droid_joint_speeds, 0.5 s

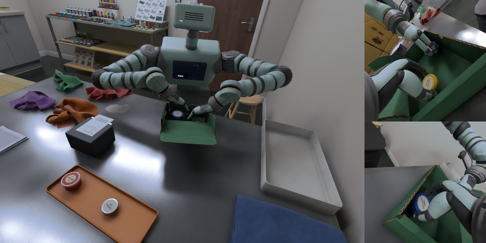R joints 83 58 -49 118 118 -78 7, 467 -45 36, 0 2 -100, 0 100 2, 41, tips 13 12 104, 18 66 105, 3 64 105. L joints 104 61 -76 103 131 -61 -16, 529 47 35, 0 -3 -100, 0 100 -3, 40, tips 13 -11 105, 18 -64 105, 3 -63 105. Torso joints 94. Base. Camera 1160 -35 509, -80 2 -59, -3 100 7

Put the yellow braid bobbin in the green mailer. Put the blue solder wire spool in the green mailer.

[-0.07, -0.02, -0.02, 0.00, -0.08, 0.04, -0.04, 0.68, 0.000, 0.000, 0.000, 0.000, 0.000, 0.000, 0.000, 0.000, 0.000, -0.07, -0.02, -0.01, 0.00, -0.07, 0.05, -0.03, 0.69, 0.000, 0.000, 0.000, 0.000, 0.000, 0.000, 0.000, 0.000, 0.000, 0.000, 0.000, 0.000, 0.000]
